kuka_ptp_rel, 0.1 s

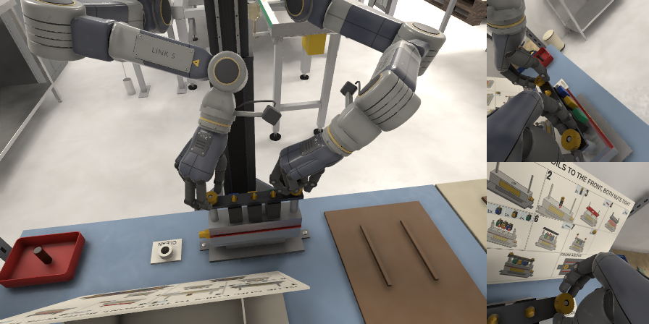R joints 16 101 -104 91 66 -91 114, 532 -85 1030, 1 0 -100, 79 -62 1, 27, tips 14 25 124, 23 66 124, 6 67 125, -10 41 56, -22 41 51. L joints 30 81 -79 66 111 -81 -67, 531 87 1030, 0 0 -100, 18 98 0, 27, tips 15 -26 124, 24 -68 126, 6 -68 125, -10 -43 56, -22 -42 51. Torso joints 630. Base. Camera 920 -44 1483, -72 5 -69, 11 99 -4

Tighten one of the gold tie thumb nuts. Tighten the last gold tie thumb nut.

R: PTP_REL {A1 3.96, A2 -0.10, A3 0.62, A4 2.76, A5 -1.91, A6 6.50, A7 -8.84}
R: GRIP(28.4)
R: SET_index({index_x 0.0, index_y 0.4, index_z 1.0})
R: SET_ring({ring_x 0.2, ring_y 0.4, ring_z 2.1})
R: SET_little({little_x -0.4, little_y -1.0, little_z 1.1})
L: PTP_REL {A1 2.83, A2 0.52, A3 -1.58, A4 5.79, A5 -4.64, A6 6.02, A7 12.74}
L: GRIP(30.9)
L: SET_ring({ring_x 0.0, ring_y 1.0, ring_z 4.0})
L: SET_little({little_x 1.0, little_y 1.0, little_z 4.0})
